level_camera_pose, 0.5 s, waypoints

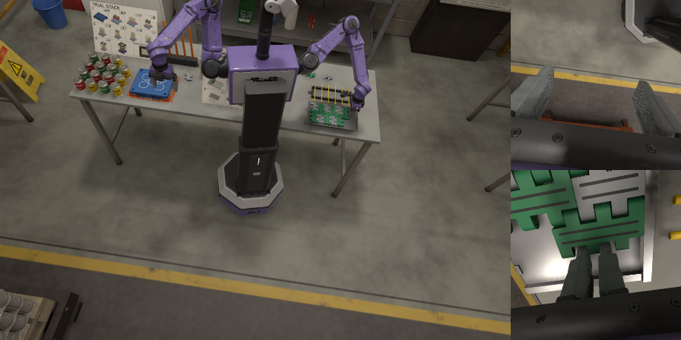R 678 1467 1273, 0 100 0, 11 0 99, 13. L -355 1169 1133, 0 100 0, 99 0 -17, 94. Base. Camera 1525, 6 86 50, 100 -7 0
R669867568500600500511500599013 L411792533500600500599500483094 B500500500

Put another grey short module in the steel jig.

R669865568500600500511500599028
